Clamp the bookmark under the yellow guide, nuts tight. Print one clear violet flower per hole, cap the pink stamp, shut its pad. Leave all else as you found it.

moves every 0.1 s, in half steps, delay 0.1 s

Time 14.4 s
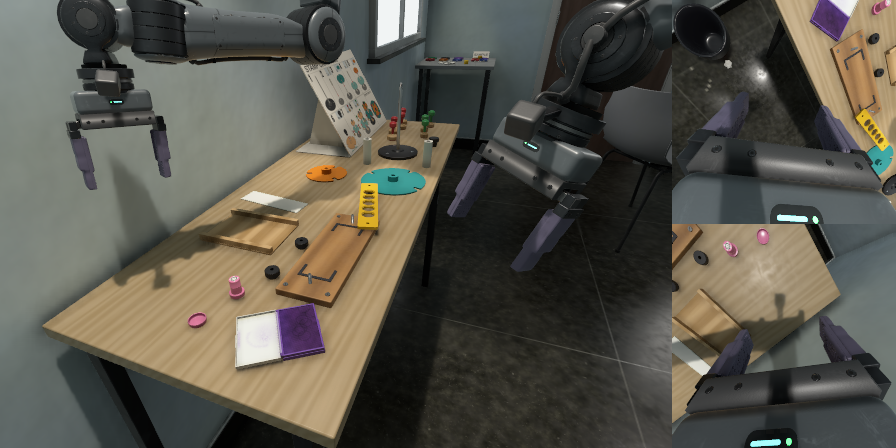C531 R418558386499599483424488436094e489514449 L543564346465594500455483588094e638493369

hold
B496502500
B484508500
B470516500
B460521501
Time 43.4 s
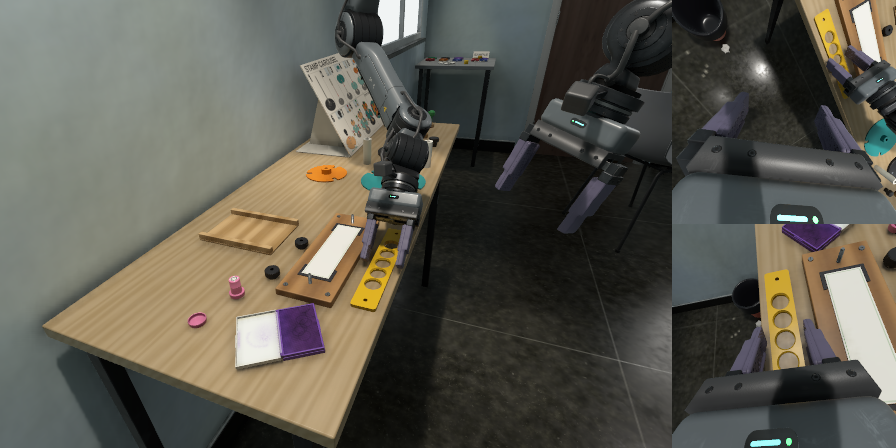C531 R517601386472566430407500537052e513517496 L565564364465594500455483588094e660493387

hold
hold
hold
R498500501502500499493
R498500501502500499504
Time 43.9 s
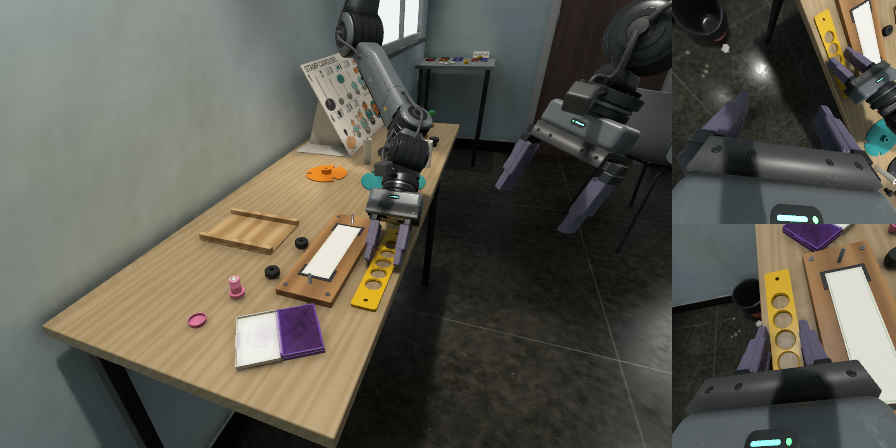C531 R517601386472566430407500537041e513517496 L565564364465594500455483588094e660493387

R498502501500500500500
hold
hold
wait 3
R500488500
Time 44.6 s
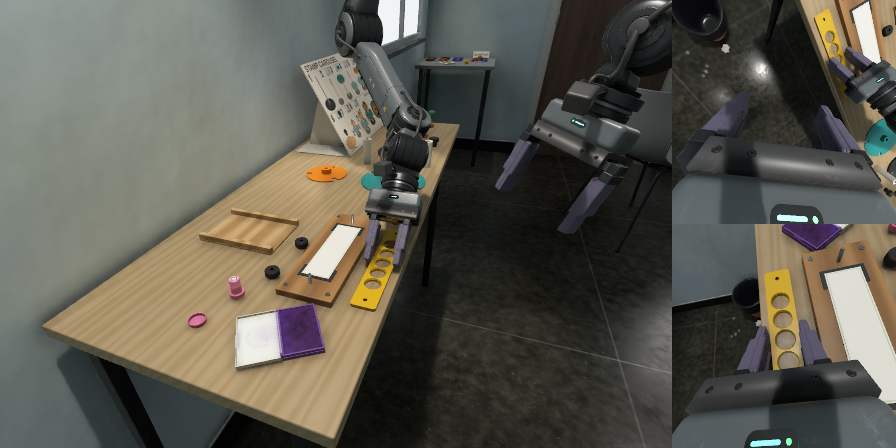C531 R517601386472566431407500537041e513517496 L565564364465594500455483588094e660493387

R500472500
R499456498
R496446500
R484448508
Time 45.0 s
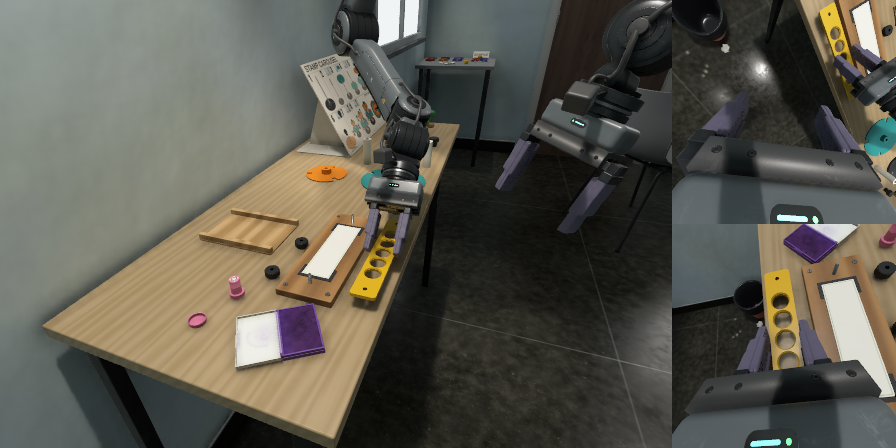C531 R517592386472567431407500537041e509516499 L565564364465594500455483588094e660493387

R466458514e473490533
R444474523
R427488531
R423498531
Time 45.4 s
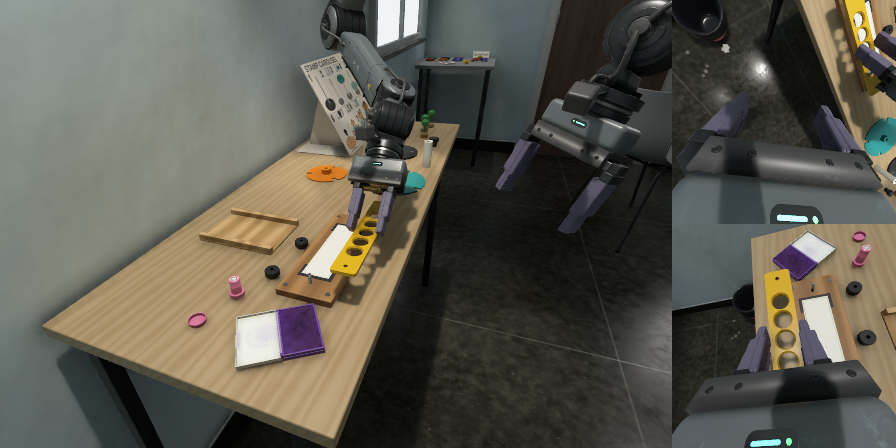C531 R505586391472567431407500537041e501513507 L565564364465594500455483588094e660494387

R434504526
R458514516
R482522509
R495520503
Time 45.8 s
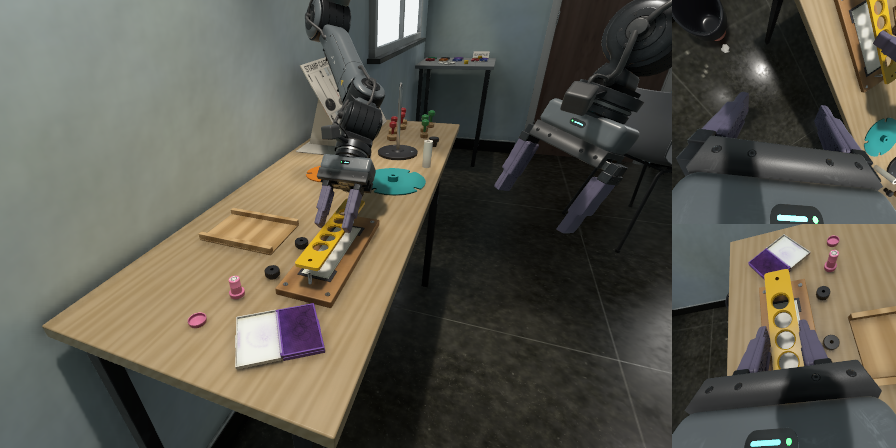C531 R495589395473566430407500537041e495510510 L565564364465594500455483588094e660494387

R500512500
hold
hold
R500500500
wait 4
R500502500
R499506498
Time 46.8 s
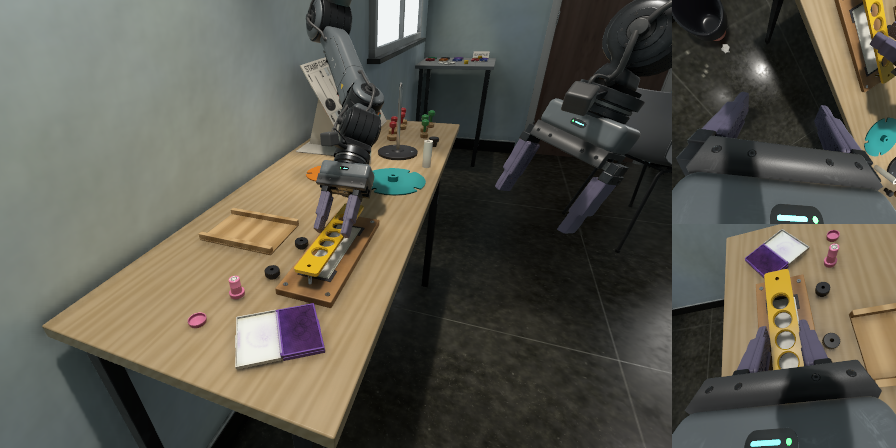C531 R495590395472566431407500537041e496510510 L565564364465594500455483588094e660494387

R499510498500502500500
R499510498
R500508500
R500510500
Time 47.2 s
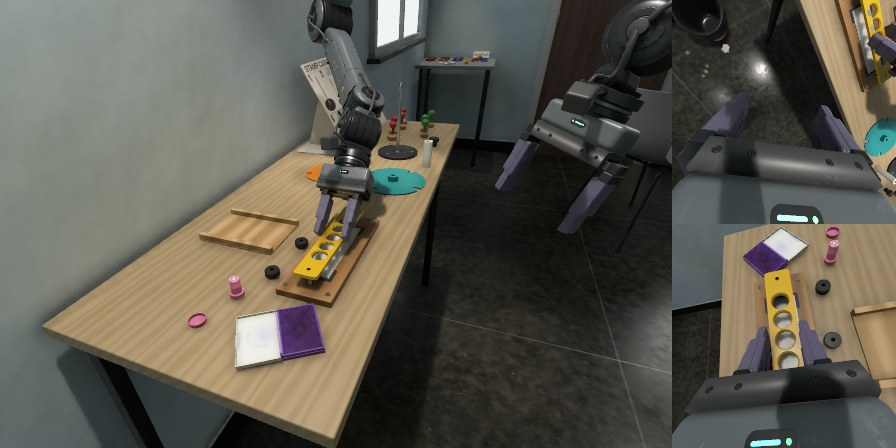C531 R495592395472566431407500538041e496511509 L565564364465594500455483588094e660494387

R500510500
R500510500500500500500
R500510500
R500510500
